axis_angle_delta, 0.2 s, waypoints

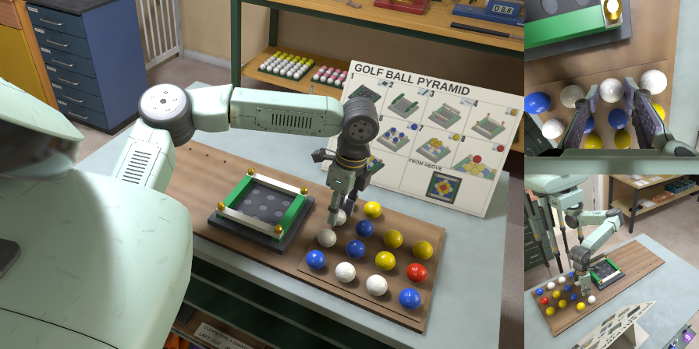R 634 -347 51, 0 0 -100, 90 -44 0, 38. Base. Camera -50 -296 703, 75 14 -64, 22 -98 4

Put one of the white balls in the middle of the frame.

position: -0.1 1.2 2.0; rotation: -0.67 0.74 0.02 0.3; gripper: 2.9
base: -0.1 0.0 0.0
